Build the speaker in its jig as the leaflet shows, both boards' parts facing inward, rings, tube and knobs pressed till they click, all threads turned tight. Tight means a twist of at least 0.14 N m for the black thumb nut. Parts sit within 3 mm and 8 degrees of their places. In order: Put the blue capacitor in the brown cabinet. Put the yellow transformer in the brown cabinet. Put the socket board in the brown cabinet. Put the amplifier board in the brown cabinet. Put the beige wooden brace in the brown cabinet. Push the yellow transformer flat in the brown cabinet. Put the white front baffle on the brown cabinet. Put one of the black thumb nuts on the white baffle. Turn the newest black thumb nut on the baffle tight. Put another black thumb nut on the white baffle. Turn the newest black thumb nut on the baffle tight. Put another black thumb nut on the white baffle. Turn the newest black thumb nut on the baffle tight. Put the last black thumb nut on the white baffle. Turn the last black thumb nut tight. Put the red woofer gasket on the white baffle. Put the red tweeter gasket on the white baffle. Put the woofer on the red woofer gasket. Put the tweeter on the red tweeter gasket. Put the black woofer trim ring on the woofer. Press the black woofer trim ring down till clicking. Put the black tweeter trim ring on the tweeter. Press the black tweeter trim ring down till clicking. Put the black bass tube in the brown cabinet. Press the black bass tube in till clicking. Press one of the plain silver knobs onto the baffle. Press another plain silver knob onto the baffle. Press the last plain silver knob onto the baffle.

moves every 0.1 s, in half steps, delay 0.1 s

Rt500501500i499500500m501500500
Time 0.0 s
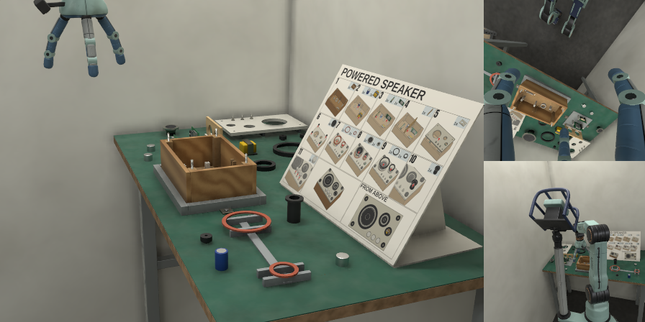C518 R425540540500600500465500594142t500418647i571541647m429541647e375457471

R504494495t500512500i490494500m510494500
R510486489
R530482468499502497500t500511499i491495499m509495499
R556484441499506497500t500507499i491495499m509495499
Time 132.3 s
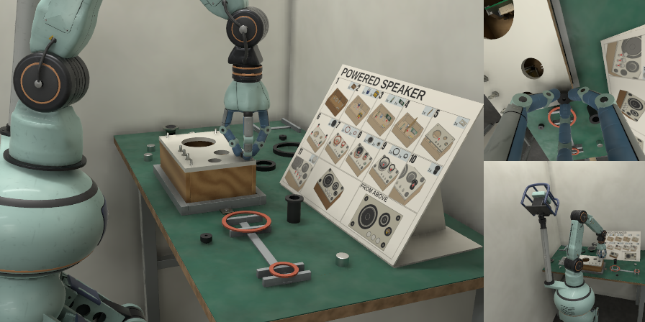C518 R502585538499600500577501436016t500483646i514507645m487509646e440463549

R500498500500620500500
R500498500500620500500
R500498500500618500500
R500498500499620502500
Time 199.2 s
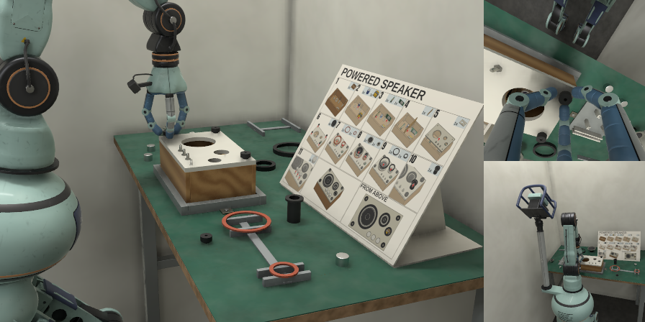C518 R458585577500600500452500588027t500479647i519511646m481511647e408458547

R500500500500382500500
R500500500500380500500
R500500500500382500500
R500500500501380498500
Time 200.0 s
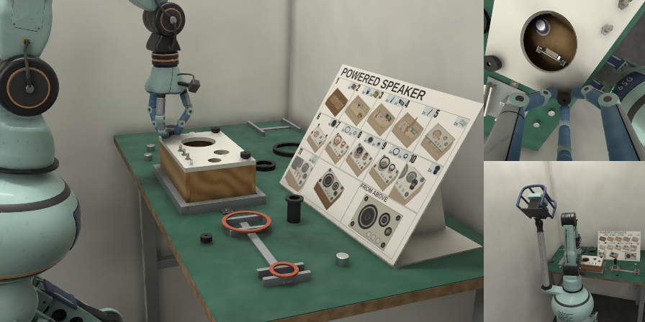C518 R458585577500600500406500465027t500479647i519511646m481511647e408458547

hold
R500500500500502500500t500505500i496498500m505497500
hold
Rt500505500i496498500
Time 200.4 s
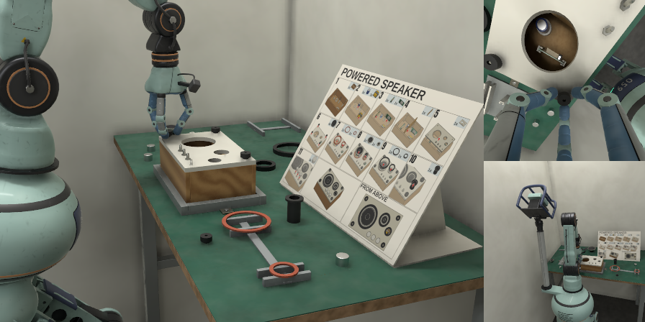C518 R458585577500600500406500466021t500482647i517510647m484509647e408458547

R500502500500508500500t500501500i499500500m502499499
R500502500500550500500t500503498i496498497m506496496
R500500500500594500500t500504498i494497497m507495496
R500500500500614500500t500505497m507494496
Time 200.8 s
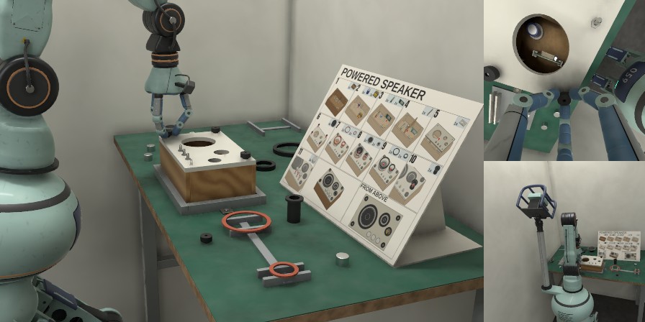C518 R458585578500600500400500490018t500483646i515509646m486510646e408458547

R502500501500620500500t500506497i494496497m508493496
R502500501499620502500t500507497i492496496m509492495
R500498500499620502500t500507497i491495495m510491494
R501498498500620500500t500509496i489494494m511490493
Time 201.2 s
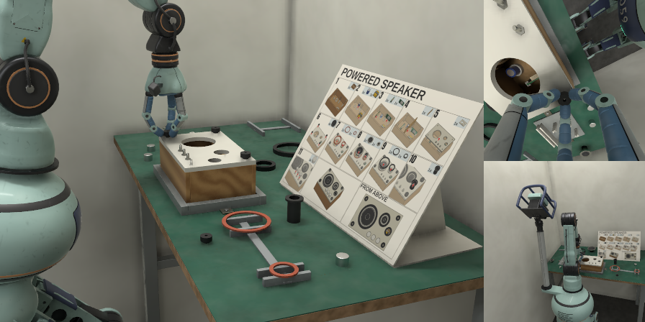C518 R458585578500600500439500579016t500484646i514508645m487509646e408458547

R501500498500618500500t500510495i488493493m512490492
R501498498500618500500m512489492
R503498499500620500500
R500498500499618502500
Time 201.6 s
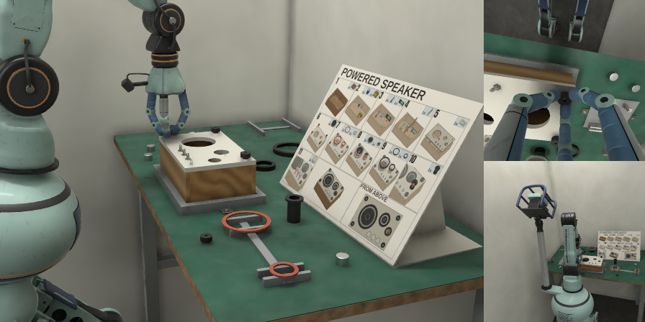C518 R458585578500600500524500597016t500485645i514508645m487509646e408458547

R500498500499618502500
R501498498500618500500
R501498498500620500500
R501498498500618500500m510489493
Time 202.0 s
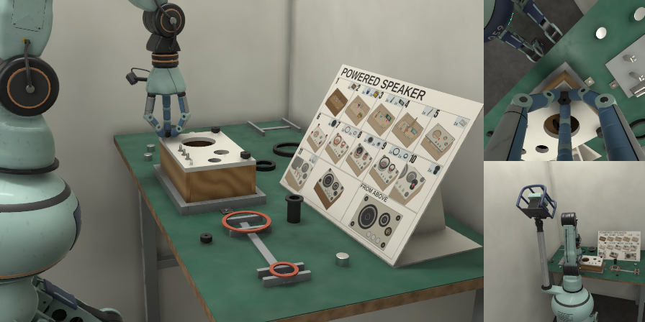C518 R458585578500600500585500552016t500484646i514508645m487509646e408458547

R500498500500618500500
R500498500500620500500
R501498498500618500500
R500498500500620500500
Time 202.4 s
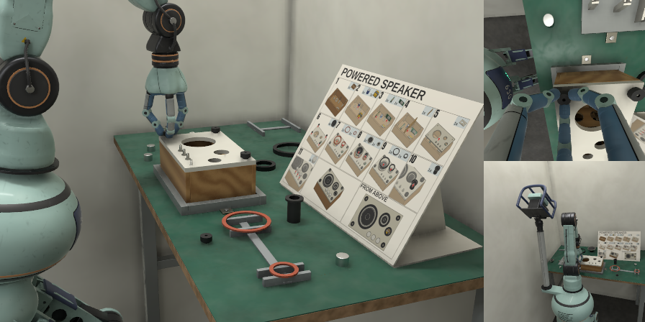C518 R458585578500600500590500456016t500483646i514507645m487508646e408458547

R500498500500620500500
R500498500500618500500
R500498500500618500500
R500498500500618500500
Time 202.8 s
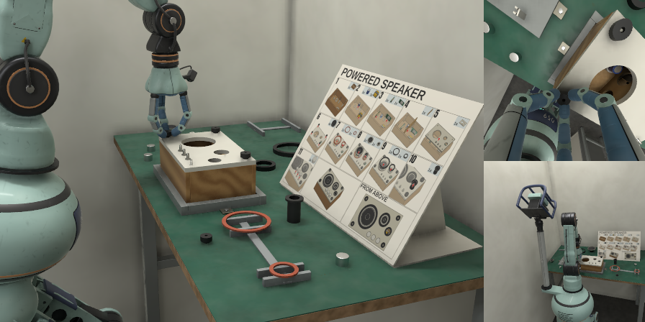C518 R458585577500600500521500402016t500484646i513508645m486508646e408458547

R500498500500618500500
R500498500500618500500
R500498500500612500500
R502498501500570500500
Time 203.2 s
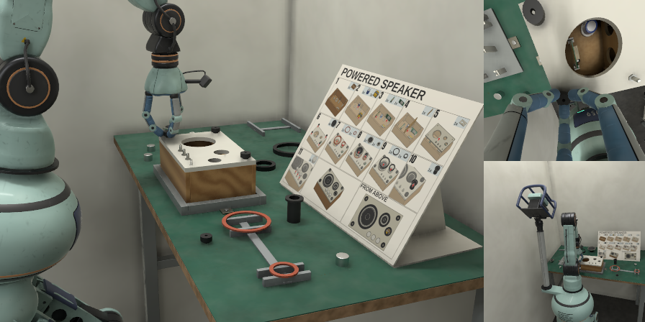C518 R458585577500600500438500421016t500484646i513508645m486508646e408458547

Rt500511495i490493495
hold
R500498500500500500500
hold
Rt500509496i492494496m508490495
Rt500508496i495496496m506492496
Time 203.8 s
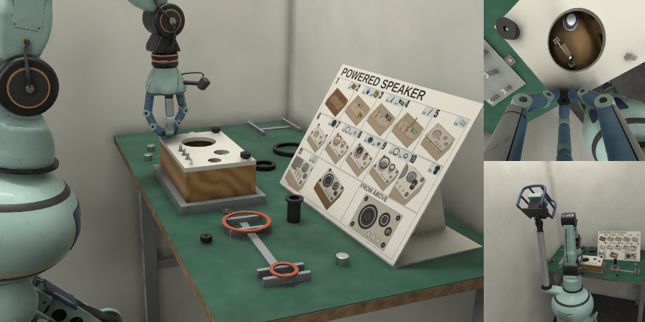C518 R458585577500600501430500428016t500484646i513508645m486508646e408458547

hold
R502498501i495495497
R502496501
hold
hold
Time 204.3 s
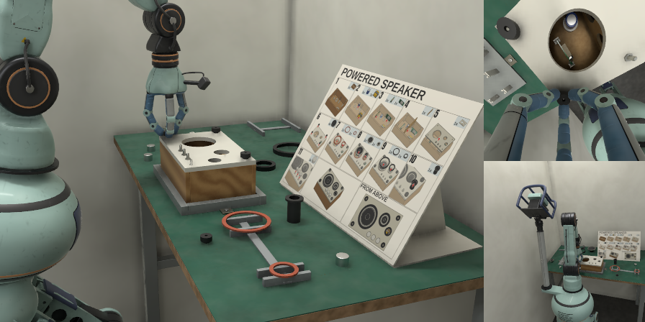C518 R458585578500600500430500428016t500483646i513508645m485508646e408458547

Rt500506497i496496497m505494497
R500498500500492500500t500502499i499499499m502498499
R500498500500452500500t500499500i501501500m499501500
R500496500500408500500t500497500i503502500m497502500
R500498500500386500500
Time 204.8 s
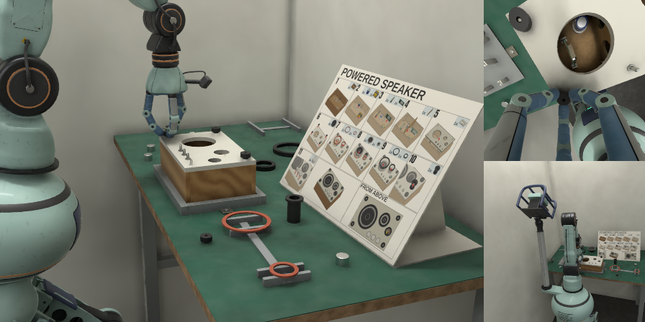C518 R458585578500600500459500409020t500481646i515509646m484508647e408458547

R500500500500380500500
R500500500500382500500i501500500
R500500500500384500500t500499500i502500501m499501500
R500500500500382500500i502501501
